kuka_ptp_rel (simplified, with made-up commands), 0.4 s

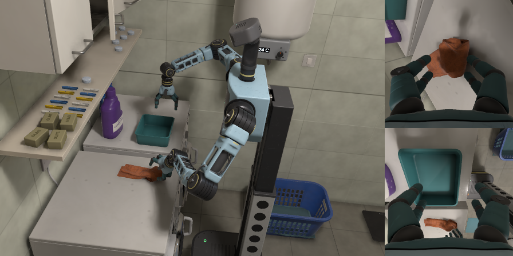R joints 92 74 -110 103 -94 72 29, 438 -376 1051, 0 0 -100, -100 0 0, 94, tips 19 -55 131, 19 55 131, -19 55 131, -19 -55 131. L joints 28 37 -78 105 10 -44 41, 418 18 911, 49 -42 -76, -58 50 -65, 64, tips 19 40 131, 19 -40 131, -19 -41 131, -19 39 131. Torso joints 886. Base. Camera 187 1386 2106, 5 -83 -56, -99 -9 6

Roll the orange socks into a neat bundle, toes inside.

R: GRIP(94.7)
L: PTP_REL {A1 9.04, A2 -6.25, A3 0.53, A4 -1.91, A5 18.45, A6 -19.56, A7 -5.24}
L: GRIP(62.5)
L: SET_thumb({thumb_x 0.0, thumb_y -1.2, thumb_z -0.1})
